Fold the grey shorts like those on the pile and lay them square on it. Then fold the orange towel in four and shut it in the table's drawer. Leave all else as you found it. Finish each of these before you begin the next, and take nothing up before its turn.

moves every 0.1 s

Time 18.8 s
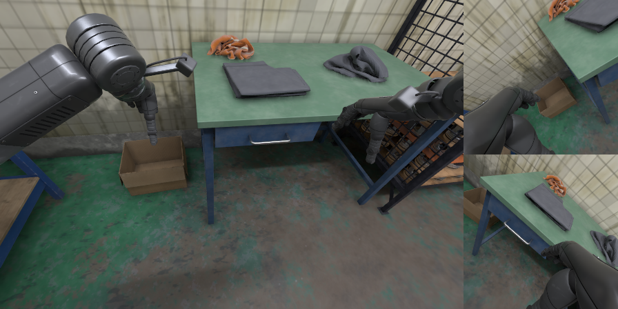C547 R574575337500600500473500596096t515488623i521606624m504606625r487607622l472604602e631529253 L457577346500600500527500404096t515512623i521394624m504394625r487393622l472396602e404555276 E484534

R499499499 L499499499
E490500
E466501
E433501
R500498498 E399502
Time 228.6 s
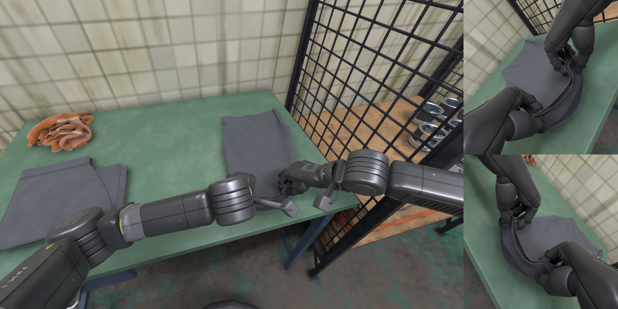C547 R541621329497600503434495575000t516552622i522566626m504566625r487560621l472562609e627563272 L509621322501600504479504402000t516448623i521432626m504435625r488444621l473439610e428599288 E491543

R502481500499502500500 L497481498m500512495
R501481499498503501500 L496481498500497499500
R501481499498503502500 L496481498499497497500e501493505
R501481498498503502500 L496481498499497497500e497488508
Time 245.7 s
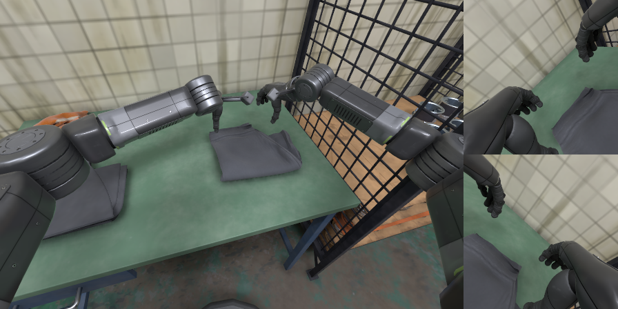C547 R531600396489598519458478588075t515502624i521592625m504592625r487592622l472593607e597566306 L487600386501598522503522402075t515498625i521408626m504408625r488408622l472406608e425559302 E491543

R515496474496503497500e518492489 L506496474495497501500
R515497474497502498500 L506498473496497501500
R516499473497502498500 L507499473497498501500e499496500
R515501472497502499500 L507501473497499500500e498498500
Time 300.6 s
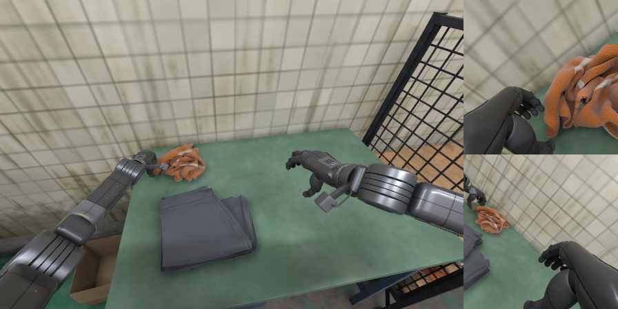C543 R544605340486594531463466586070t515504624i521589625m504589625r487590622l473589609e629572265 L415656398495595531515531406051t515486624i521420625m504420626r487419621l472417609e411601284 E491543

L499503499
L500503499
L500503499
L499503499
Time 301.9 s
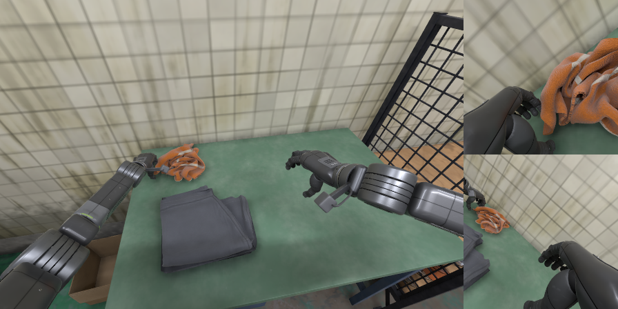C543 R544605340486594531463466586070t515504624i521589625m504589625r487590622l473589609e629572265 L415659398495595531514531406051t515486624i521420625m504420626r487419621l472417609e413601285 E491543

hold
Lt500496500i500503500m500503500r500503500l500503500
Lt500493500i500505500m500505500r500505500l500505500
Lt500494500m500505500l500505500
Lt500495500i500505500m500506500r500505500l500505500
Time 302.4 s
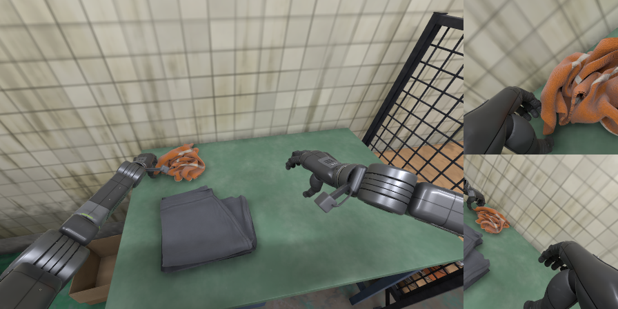C543 R544605340486594531463466586070t515504624i521589625m504589625r487590622l473589609e629572265 L415659398495595531515531406041t515480624i521424625m504424626r487424621l472422609e413601285 E491543

Lt500496500i500505500m500506500r500505500l500505500
Lm500506500r500505500l500505500
Lt500496500i500504500m500506500r500505500l500505500
Lt500496500i500504500m500506500r500505500l500505500
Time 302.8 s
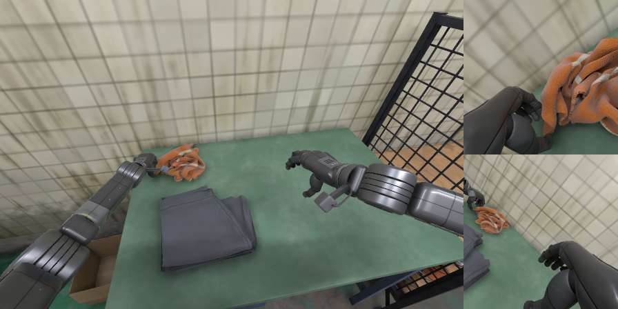C543 R544605340486594531463466586070t515504624i521589625m504589625r487590622l473589609e629572265 L415659398495595531515531406031t515476624i521429625m504432626r487430621l472428609e413601285 E491543

Lt500496500i500504500m500506500r500505500l501505500
Lt500496500i500504500m500506500r500505500l501505500
Lt500496500i500504500m500506500r500505500l500505500
Lt500496500i500504500m500506500r500505500l500505500
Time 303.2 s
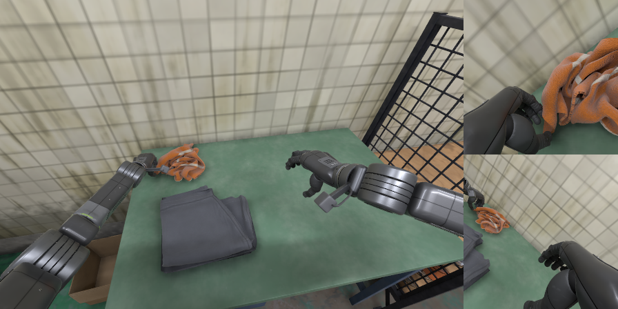C543 R544605340486594531463466586070t515504624i521589625m504589625r487590622l473589609e629572265 L415659398495595531514531406020t515472624i521434625m504439626r487436621l472435609e413601285 E491543

Lt500495500i500505500m500506500r500505500l500505500
Lt500495500i500505500m500506500r500505500l500505500
Lt500495500i500505500m500506500r500505500l500505500
Lt500495500i500505500m500506499r500505500l500505500
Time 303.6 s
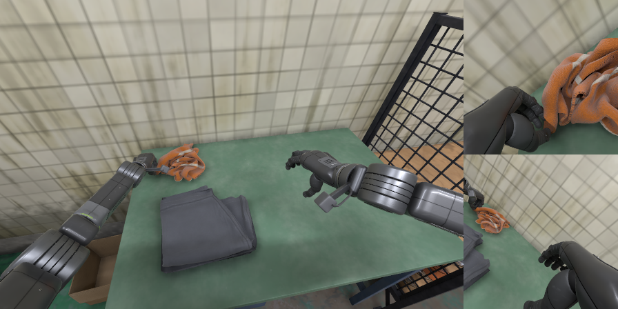C543 R544605340486594531463466586070t515505624i521589625m504589625r487590622l473589609e629572265 L415659398495595531514531406008t515466625i521440625m504446626r487442621l472441609e413601285 E491543

Lt500495500i500505500m500506499r500505500l500505500
Lt500495500i500505500m500506500r500505500l500505500
Lt500495500i500505500r500505500l500505500
Lt500495500i500505500r500505500l500505500
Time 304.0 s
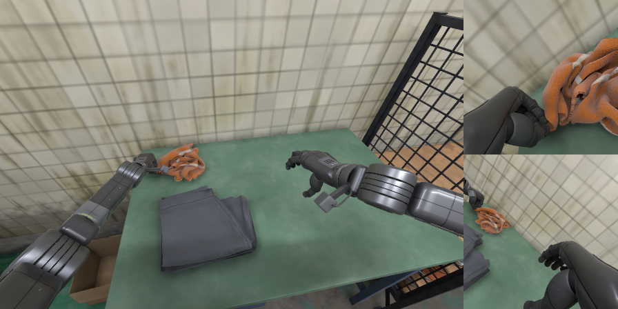C543 R544605340486594531463466586070t515504624i521589625m504589625r487590622l473589609e629572265 L415659398495595531514531406000t516461625i521446626m504453626r487448622l472447609e413601285 E491543

Lt499494500i500506500r500505500l501505500
Lt499494499i500506499r500504500
Lt500493499i500506498
Lt501490496i500506498m501503498
Lt503476489i499513494m501507496
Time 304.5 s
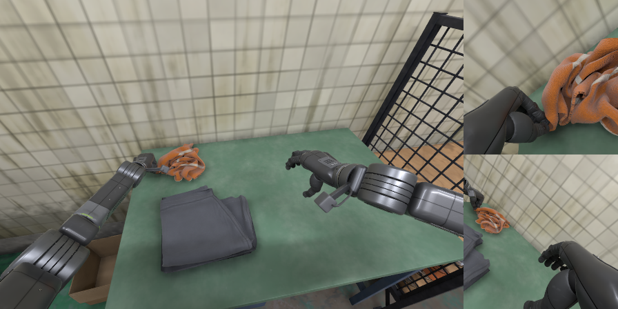C543 R544605340486594531463466586070t515504624i521589625m504589625r487590622l473589609e629572265 L415659398495595531514531406000t515458625i522449626m504453626r487453622l473451609e413601285 E491543

Lt505463479i498520490m501511493
Lt505462478i497522489m501511493
Lt505465479
hold
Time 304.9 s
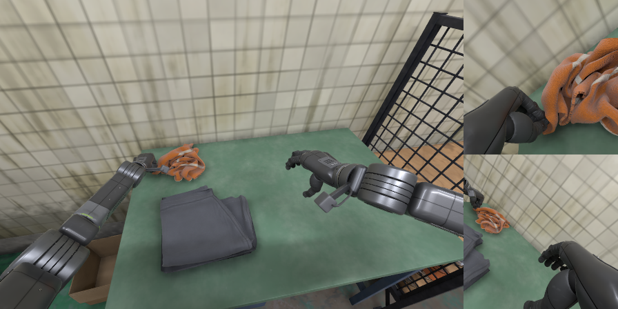C543 R544605340486594531463466586070t515504624i521589625m504589625r487590622l473589609e629572265 L415659398495595531515531406000t514452623i521448626m504454625r487453622l473451609e413601285 E491543

hold
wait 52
L499495499
L499491499t504477487i498515493m500503497r500495501l498495501
L499489499t502504499i500494500m500491500r499482502l497487502
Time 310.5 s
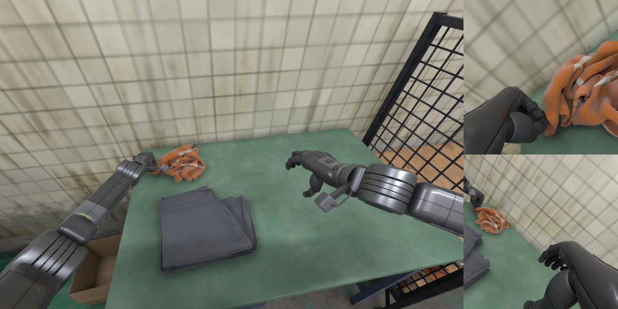C543 R544605340486594531463466586070t515504624i521589625m504589625r487590622l473589609e629572265 L415658398495595531515531406000t514452623i521448626m504453625r487452622l473450610e412601285 E491543

L500491499t501522502i500480500m499477501r498473500l499475501
L500494499t501528502i501478499m500472501r500479500l501475499
Lt500527502i500481499m500479500r502490498l502482498
L499498499m501489499r502493499
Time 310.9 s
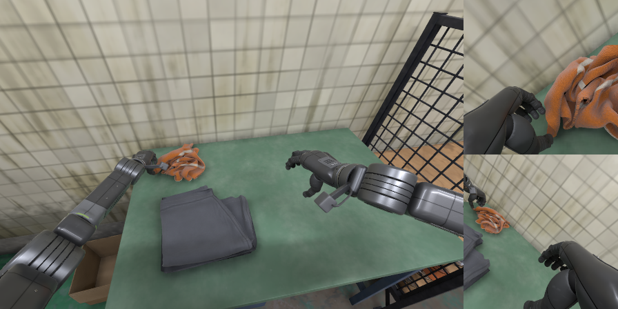C543 R544605340486594531463466586070t515504624i521589625m504589625r487590622l473589609e629572265 L415656398495595531515531406039t515479625i521425625m503425625r487427622l472422610e411601284 E491543

Lm501496500
hold
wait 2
R499500499
R499502499e500506500 L500498499e498503500
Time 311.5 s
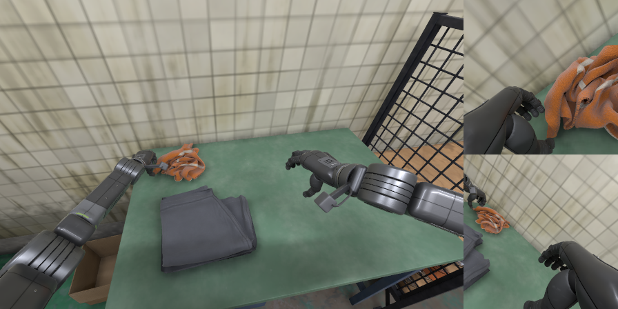C543 R544605340486594531463466586070t515504624i521589625m504589625r487590622l473589609e629572265 L415655398495595531514531406045t515483624i521423625m504423626r488422621l472421609e411601284 E491543

R499507498e499512499 Le496506500
R499511498e499517499 L499498499e494510499
R499514498e499519499 Le492513499
R500517499e500522500 Le491516499
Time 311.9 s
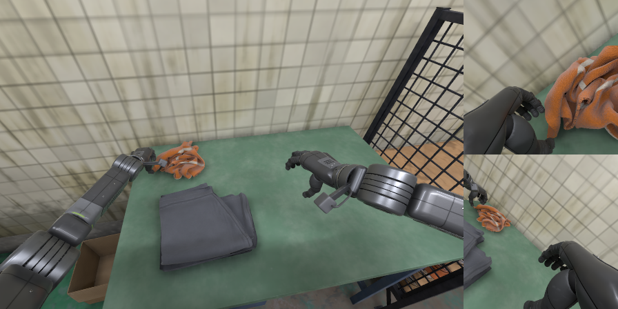C543 R544606339486594531463466586070t515504624i521589625m504589625r487590622l473589609e629574264 L415651398495595531515531406045t515483624i521423625m504423626r488422621l472421609e409600284 E491543

R500519499e500524500 L500498499e491517500
R499519499e500524500 Le491517500
R499519499e500523501 Le491517501
R499518499e500522501 L499499499e492516501
